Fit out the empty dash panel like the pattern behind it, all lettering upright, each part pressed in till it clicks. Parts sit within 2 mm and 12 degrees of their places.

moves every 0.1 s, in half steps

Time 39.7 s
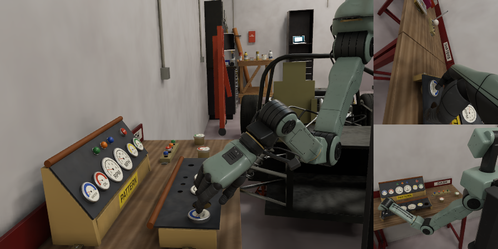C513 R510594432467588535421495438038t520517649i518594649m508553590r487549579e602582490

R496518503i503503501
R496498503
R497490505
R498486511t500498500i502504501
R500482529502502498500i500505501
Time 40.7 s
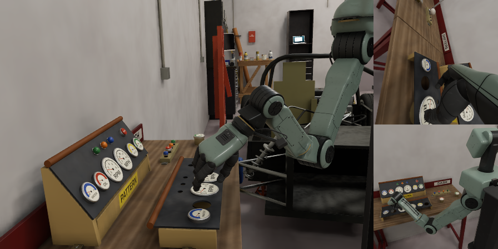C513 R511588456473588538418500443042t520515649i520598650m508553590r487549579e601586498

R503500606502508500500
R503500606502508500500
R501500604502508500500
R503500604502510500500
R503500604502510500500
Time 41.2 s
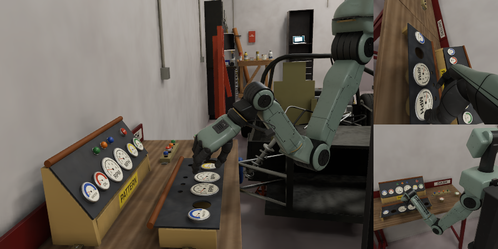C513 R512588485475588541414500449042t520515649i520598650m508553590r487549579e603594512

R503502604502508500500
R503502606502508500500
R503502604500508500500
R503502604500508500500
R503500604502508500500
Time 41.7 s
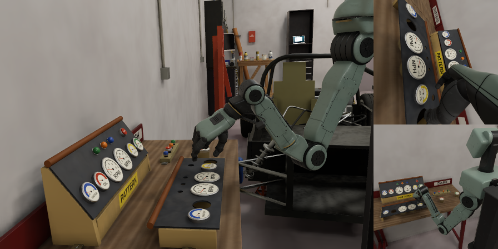C513 R513589514478588542411499455042t520515649i520598650m508553590r487549579e606598525

R503500604502508500500
R503500604502508500500
R503502604502508500500
R503502604500508500500
R503502604500508500500
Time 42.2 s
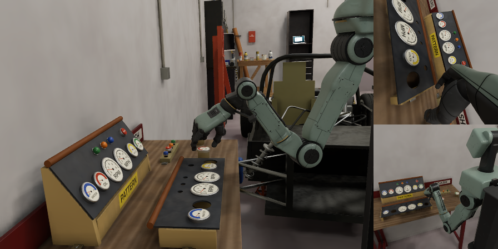C513 R514589543481588544408499462042t520515649i520598650m508553590r487549579e608600536

R503504604502510500500
R502506600502508500500
R503508593502508500500
R501512577
R501516557500504500500
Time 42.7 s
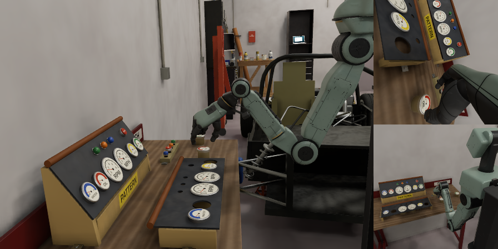C513 R514591568485588545405500468042t520515649i520598650m508553590r487549579e609601546

R501516535
R501514516502502500500
R501510504
hold
hold
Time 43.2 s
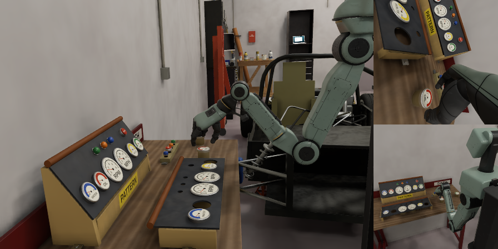C513 R515594571485588546405500469042t520515649i520598650m508553590r487549579e611601547

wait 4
R500500498
hold
hold
hold
R500508502
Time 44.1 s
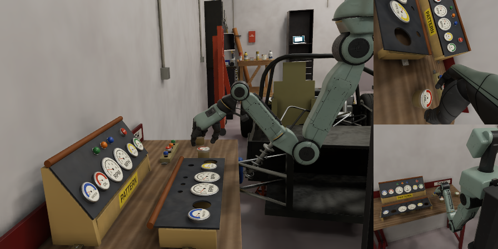C513 R514594571485588546405500469042t520515649i520598650m508553590r487549579e611601547

R498516502498500500500
R498522502
R500524502
R500520500
R500516500t500502500i500498500
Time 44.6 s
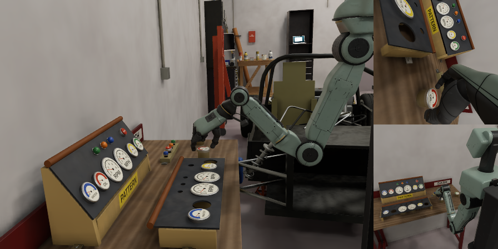C513 R514600571485588545405500469042t520515649i520598650m508553590r487549579e614603547

R500512500t500505500i500495500
R500510500t500509500i500492500
Rt500511500i500490500
Rt500501500i500498500
Rt500505499i501494499m500500498r500500499
Rt501511498i502487498m500499496r500500496
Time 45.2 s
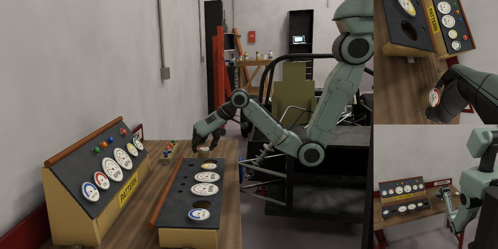C513 R514602571485588545405500469032t520521649i520592650m508553589r487549579e616603547

Rt501515497i502484497
Rm500500496r500500496
R500494500t501517497i502483497m500500496r500500497
R500488500m500500496r500500497
R500480500m500500496r500501497
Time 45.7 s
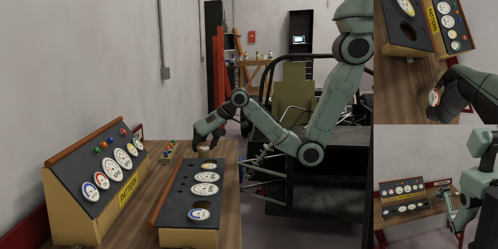C513 R514600571485588545405500469030t520522648i520590650m508552583r487549573e615603547

R502474500
R502468500m500500496r500501497
R500468500
R498472500m500501497r500501497
R500480500
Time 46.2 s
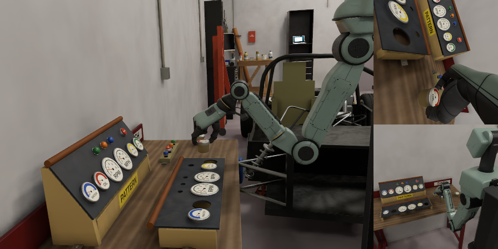C513 R514593571485588545405500469030t520522648i520590650m508552578r487550570e610601548

R500488500
Rm500501499r500501499
hold
hold
R500492498
R501482494
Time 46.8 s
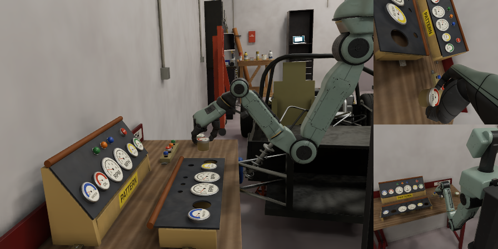C513 R514591571485588545405500469031t520522648i520590650m508554576r487551568e608600548

R499472476
R497468456500496500500
R494472430500494500500
R494480409500492500500
R494484399500492500500
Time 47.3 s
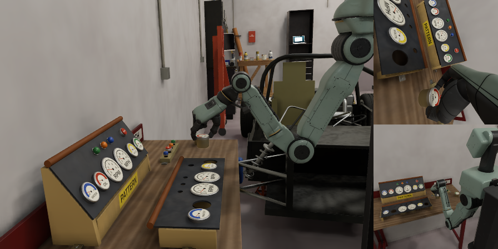C513 R513584556483588545406500465031t520522648i520590650m508554576r487551568e603598543

R493488395500492500500
R493492393500492500500
R493494393500490500500
R493494393498490500500
R493494393498492500500
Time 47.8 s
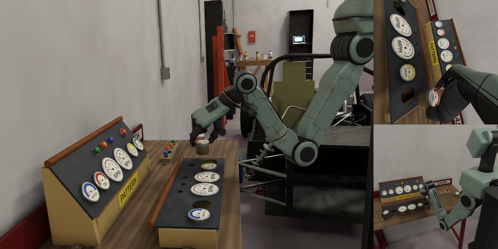C513 R511582527479588543409500458031t520522648i520590650m508554576r487551568e601596530

R493496395500492500500
R493496395500490500500
R493494395498490500500
R493496393498490500500
R493496393498490500500
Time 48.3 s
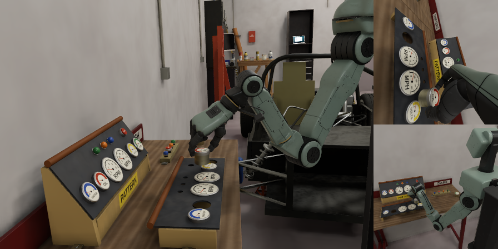C513 R509581497476588542413500450031t520522648i520590650m508554576r487551568e598592517

R493496395498490500500
R493494395498492500500
R493496393498492500500
R495498393500490502500
R493500395500490502500
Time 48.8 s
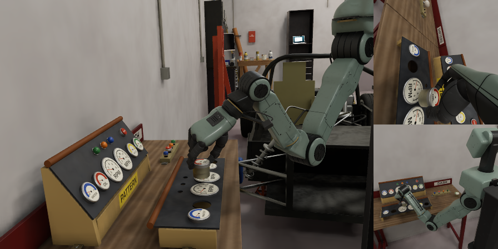C513 R507580468473588540417500444031t520522648i520590650m508554576r487551568e596585502

R494502399498490500500
R493508405498490500500
R495518424498492500500
R497526444
R498524470
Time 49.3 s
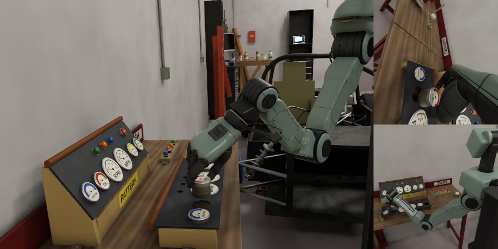C513 R505584444471588538421501438031t520522648i520590650m508554576r487551567e595579492

R498520490498498502500
R498512502498498500500
hold
hold
hold
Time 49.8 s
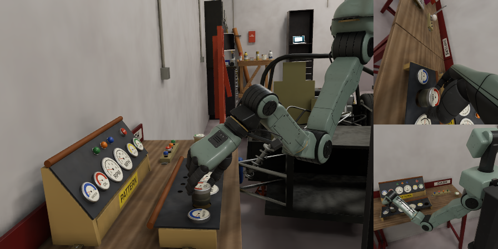C513 R505586443470588537422500437031t520522648i520590650m508554576r487551567e596580493

R502502500
R502506500
hold
R500504500500498500500
R500504500
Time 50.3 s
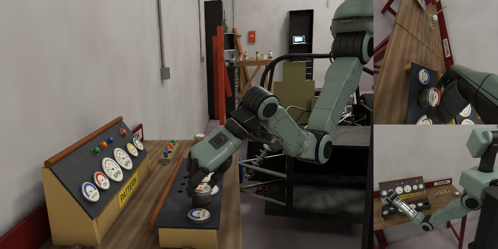C513 R505588443470588537423500437031t520522648i520590650m508554576r487551567e597581493

R500506502
R500506502
R500506500
R500506500
R500506500
